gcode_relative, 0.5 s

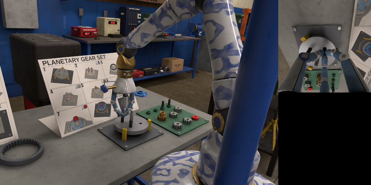R 469 113 76, 1 0 -100, 96 -28 1, 6, tips 0 -10 146, 9 5 147, -11 6 147. Base. Camera -254 447 444, 83 -46 -33, -46 -88 7

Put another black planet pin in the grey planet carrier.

G91 G1 X0.1 Y0.1 Z-11.6 A0.0 B0.0 C0.0 S0.0
